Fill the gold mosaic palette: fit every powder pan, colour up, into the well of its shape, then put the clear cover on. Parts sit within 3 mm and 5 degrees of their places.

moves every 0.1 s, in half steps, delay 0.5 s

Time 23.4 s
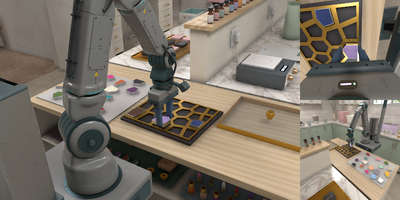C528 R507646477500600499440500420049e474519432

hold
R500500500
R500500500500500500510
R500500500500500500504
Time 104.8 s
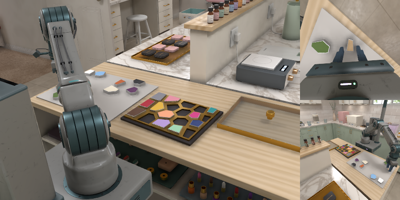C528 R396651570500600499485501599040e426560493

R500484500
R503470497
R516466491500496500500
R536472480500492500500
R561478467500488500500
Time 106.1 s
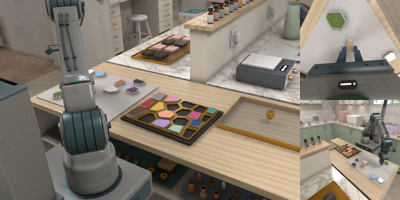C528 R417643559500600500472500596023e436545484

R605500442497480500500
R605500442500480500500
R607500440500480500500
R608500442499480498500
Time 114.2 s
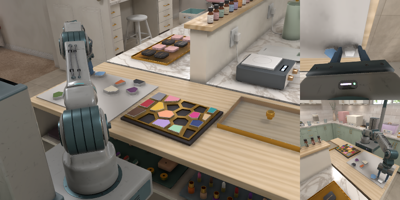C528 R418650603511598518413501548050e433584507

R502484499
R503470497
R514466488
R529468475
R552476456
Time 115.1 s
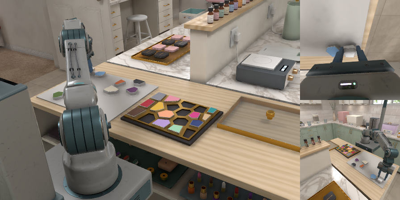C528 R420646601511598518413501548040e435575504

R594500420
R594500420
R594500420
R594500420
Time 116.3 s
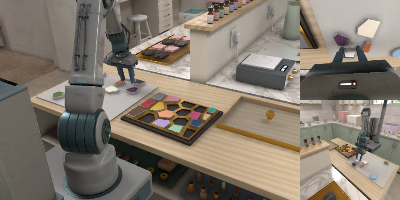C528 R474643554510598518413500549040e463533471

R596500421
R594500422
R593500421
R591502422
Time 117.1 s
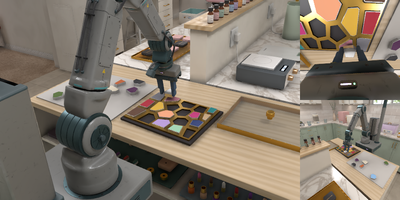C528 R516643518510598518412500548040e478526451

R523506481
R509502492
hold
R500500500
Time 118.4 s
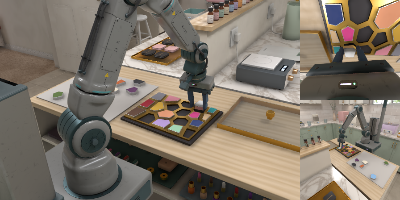C528 R539646498510598518412500548040e488526443

hold
hold
R500502500500502500510
R500502500500502500504
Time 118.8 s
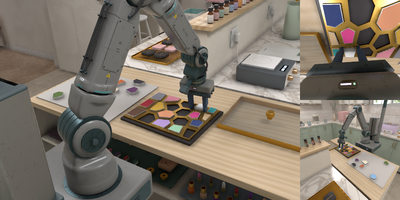C528 R539649498510598518412500548040e490528444

R500502500500500500500
hold
R500498500
R500484500
R497472503
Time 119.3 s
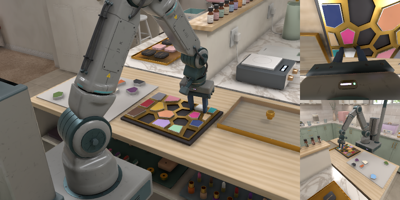C528 R539649498510598518413500549040e490528444

R486470512500498500500
R472476529500496500503
R451486547500494500500
R431492564500494500505
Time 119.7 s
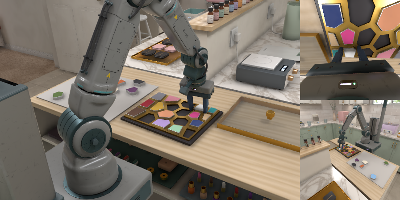C528 R539649497510598518413500549044e490528444

R417496576500492500500
R413496582500490500506
R411498584500490500500
R411500584500490500500
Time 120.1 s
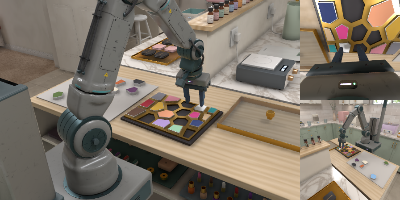C528 R535643502510598518412500547044e486526443

R408502583498490501500
R410500585500490500503
R411500584501490502500
R411498584501492502500
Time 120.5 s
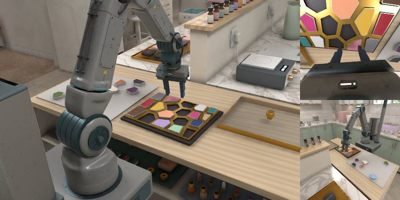C528 R517642519509598518409501541050e480526450

R413500582500492500500
R411500584500490500503
R411500584501490502500
R411498584501490502500
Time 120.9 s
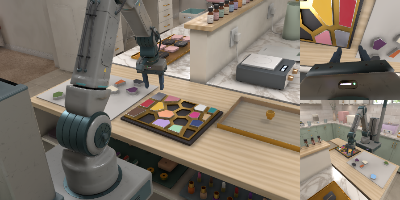C528 R498642538508598518406501534053e475529460

R411498584500490500500
R411500584502490499503e471546556
R411500584503490500500
R413500582501492502500
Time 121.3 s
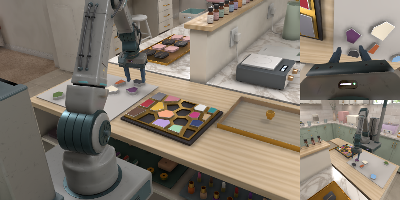C528 R478642556506598519404501528056e469534471

R414504581501492502500
R420510576502492499504
R435512563502492499500
R448514550501494502500
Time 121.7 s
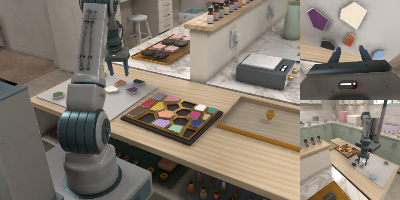C528 R457642578505598520402501519059e460546487

R466514534501496502500
R480512520
R491506508
hold
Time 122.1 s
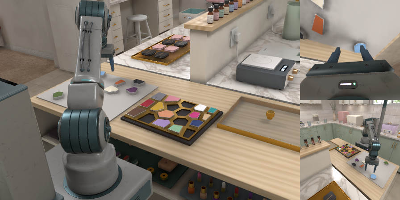C528 R439644594504598520401501513063e451561499

hold
hold
hold
R501508502
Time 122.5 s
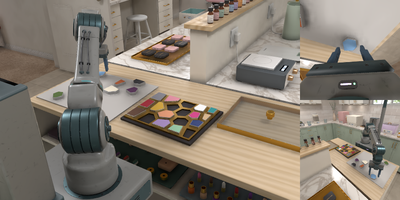C528 R434647599503598520401501511063e448568503

R501516502
R500518500
R500516500
R500512500
R500506500500500500460
R499502498500500500460
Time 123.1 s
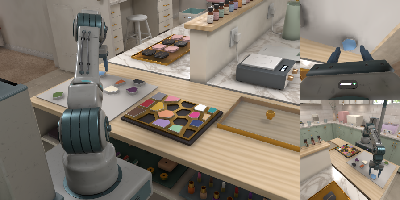C528 R434648599503598520401501511063e448570503

R500500500500500500460
R500500500500500500490
R500498500500500500490
R502484499500500500490
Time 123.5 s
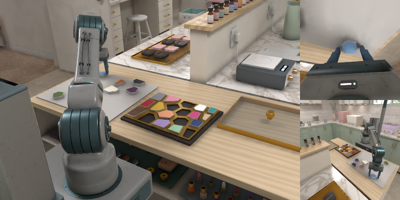C528 R434651599503598520401501511063e448570504

R502470496
R511464485500506500500
R525468468498514501500
R543476445497524503500
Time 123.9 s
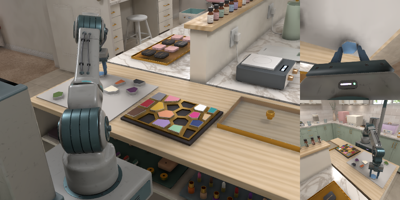C528 R434651599503598520401501511048e448571504

R557484425495534504500
R567492409494540505500
R573496404493542504500
R576498401494544502500
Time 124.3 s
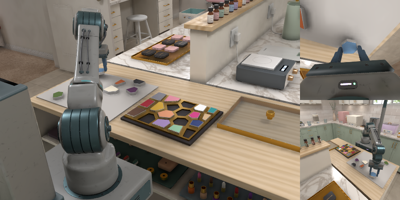C528 R435645597504598520401501515048e448567502

R574500402496544501500
R576500401496544501500
R576500401496544501500
R576500401496544501500
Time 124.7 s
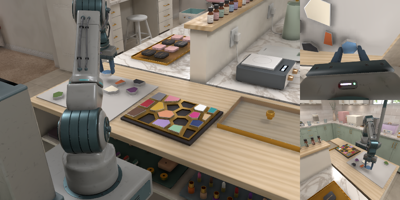C528 R448642580505599516408498540048e453551492

R574500402494544500500
R576500404496544498500
R576500404496544498500
R576498401497544497500
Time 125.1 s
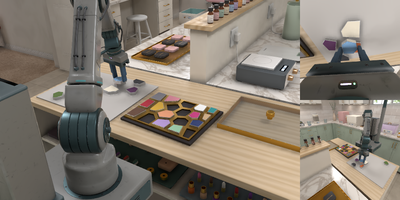C528 R465642558508599511427498568048e457538478

R576500401497544497500
R574500402497544497500
R576500404499546496500
R577500403499544496500
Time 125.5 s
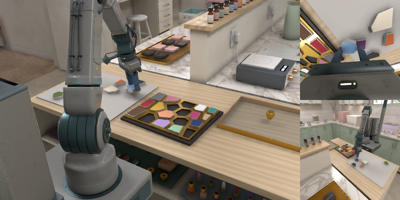C528 R481642536511599506454500589048e459530467

R574500402499544496500
R574502405500542494500
R569504412500540494500
R557506425499534496500
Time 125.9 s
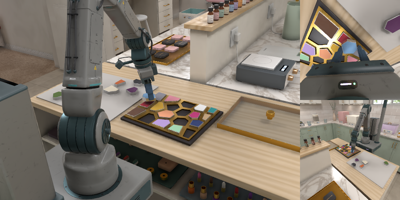C528 R500642512515599499491502600048e462524454

R544508441499526496500
R530508461499518496500
R519506476500510497500
R509502489
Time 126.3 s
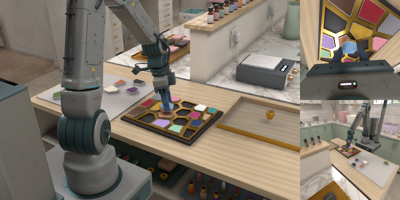C528 R515643491517598495523501597048e465522447

R503500497500502500500
hold
hold
R500506500
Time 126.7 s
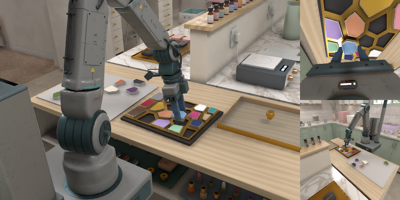C528 R522644482518598492537501593048e466522447

R500514500
R500516500
R500514500
R500512500
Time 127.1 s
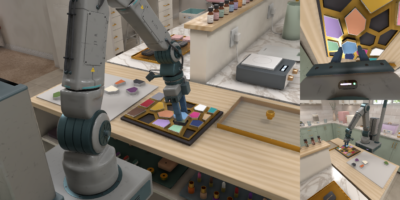C528 R523644481519598492538501592048e467522447

R500510500
R500506500
hold
hold
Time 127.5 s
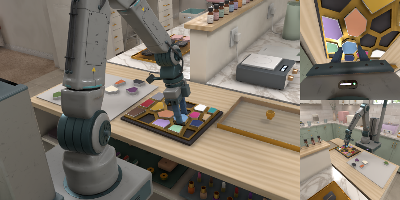C528 R523647481519598492538501592048e468523449

R500502500500500500510
R500502500500500500504
hold
hold
R502490499
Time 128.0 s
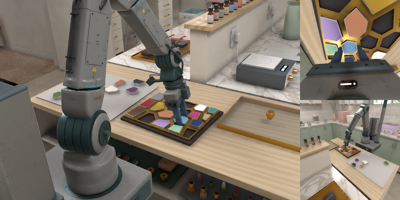C528 R523649481519598492538500592048e468523450

R502476499
R492470506
R480476520500496503503
R463484537500492503504
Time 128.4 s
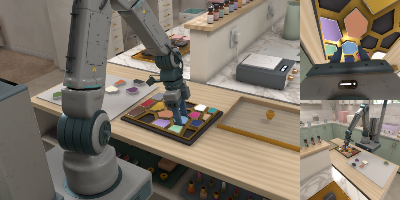C528 R523649481519598492538500592052e468523451

R446490557500490506500
R429494571500486506503
R421498580501484507500
R418498583501484507500
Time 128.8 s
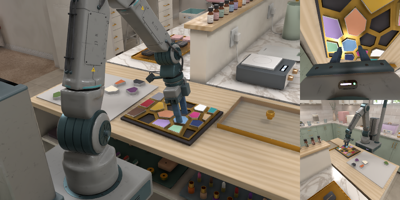C528 R522645481519598492538500592052e467522447

R419500584499484508500
R418500586499484508504
R418500586501484507500
R417500584504484507500
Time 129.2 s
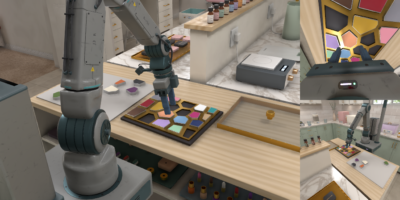C528 R511642493516598493531502595059e463522448

R417500584502484509500
R419500584502484509505
R419500584502482506500
R420502582502482506500
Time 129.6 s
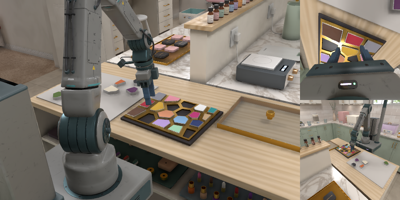C528 R494642512511599494519504598063e460524456

R421506580504484507500
R432510571504486507504
R444514558502490506500
R460516542501492504500
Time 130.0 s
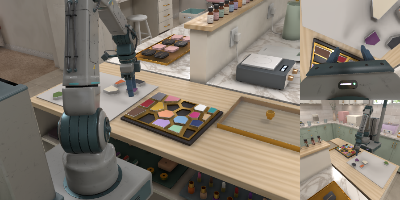C528 R476642531506600497506503600068e456529465

R475514526501494502500
R488508513
hold
hold
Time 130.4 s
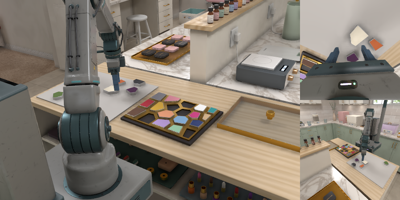C528 R459644548502600499494502600072e452536476

R500500500
R500500500
hold
hold
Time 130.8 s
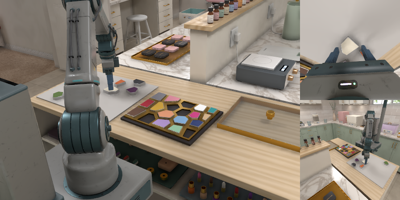C528 R453647555501600499489501599072e450540481

hold
R502508499
R502516499
R500518500
R500516500
R500512500
R500506500500500500460
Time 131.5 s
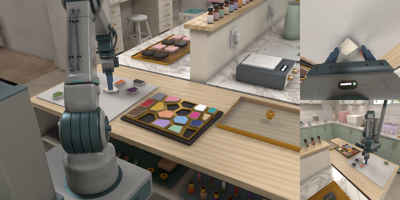C528 R453647555501600499489501599072e450540481

R500502500500500500460
R499500498500500500460
R500500500500500500490
R500498500500500500490
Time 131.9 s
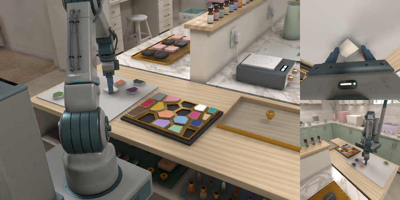C528 R453650555501600499489501599072e450542482

R502484499500500500490
R503470497500498500500
R508466485500490500500
R516470473500480500500
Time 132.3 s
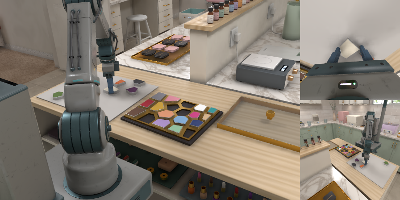C528 R453651555501600499489501599063e450542483

R528478453500466500500
R538486434500454500500
R548492420498444501500
R551496415498440501500
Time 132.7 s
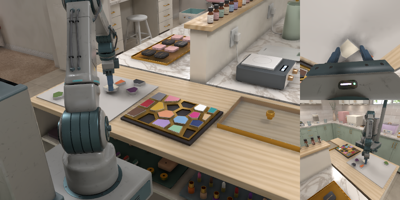C528 R453647554501600499488501599063e450541481

R552498413500438500500
R552500413500438500500
R552500413500438500500
R552500413499438498500
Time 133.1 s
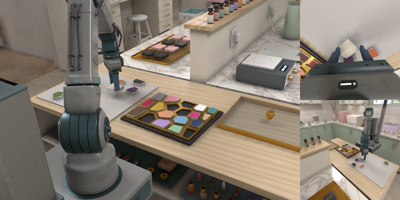C528 R461643540500600500454501589063e457532469

R549498413499438498500
R549500413497438500500
R549502416498440501500
R549504422500444500500
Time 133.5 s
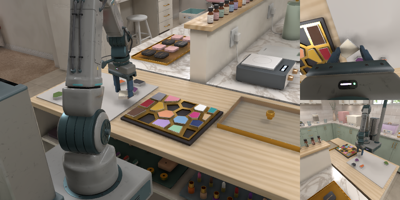C528 R471643523500600500423500563063e462526459

R541506434499452498500
R530508448499462498500
R521508466500474500500
R513506478500486500500
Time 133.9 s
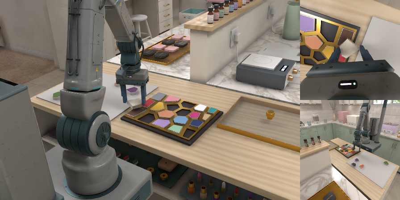C528 R483643502499600500401499516063e465521443

R505504490500494500500
hold
R500500500
hold
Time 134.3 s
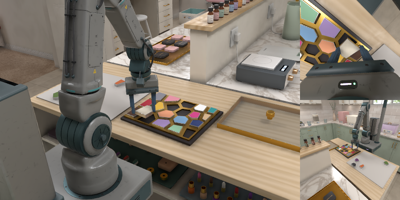C528 R490644491500600500401500488063e465519438

hold
R501506502
R501514502
R500516500
R500514500
R500512500
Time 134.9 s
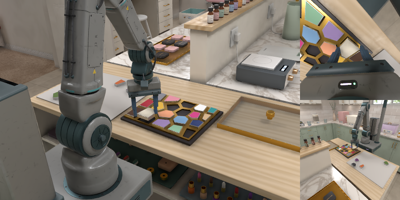C528 R491645489499600500401499484063e466519437

R500510500
hold
hold
hold
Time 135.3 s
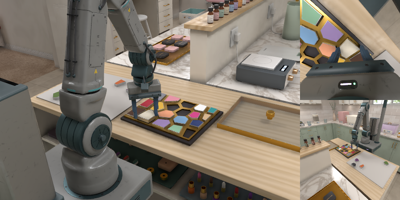C528 R491648489499600500401499484063e468520440

R500502500500500500510
R500502500500500500504
R500494500
R500476500
R491468505500502500500
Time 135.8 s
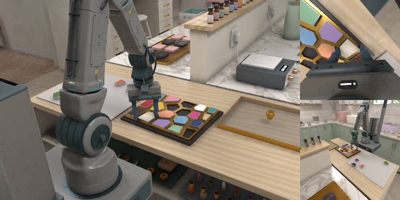C528 R491649489500600500401500484063e468520441

R478474514500506500500
R454482529500514500500
R425488545500522500500
R406492556500528500500
